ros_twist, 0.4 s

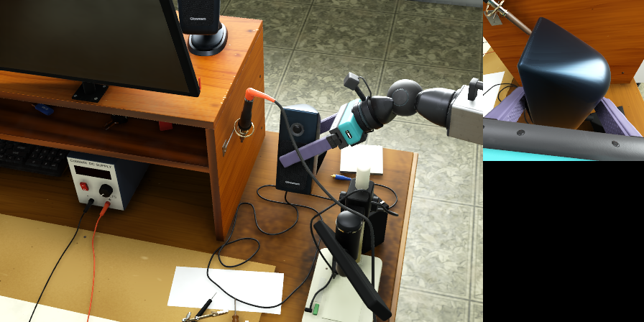R 538 -718 138, 66 -50 -56, -71 -66 -24, 101. Camera 1164 249 1149, -34 -66 -67, -87 49 -4

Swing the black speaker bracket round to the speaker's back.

twist: {linear: {x: 0.013, y: 0.014, z: -0.044}, angular: {x: 0.33, y: -0.33, z: 0.00}}
gripper: {position: 0.091}
